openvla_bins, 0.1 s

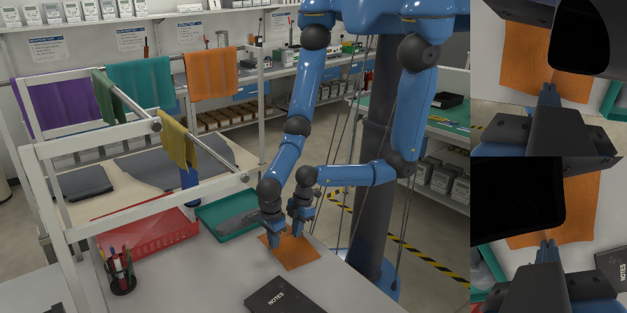R 133 298 1169, 13 87 48, 51 36 -78, 4. L 219 272 1211, -8 92 38, -51 -36 78, 2. Base. Camera 834, -5 -89 -45

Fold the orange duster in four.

128 125 126 129 128 128 9 128 125 127 128 128 128 0 128 128 128
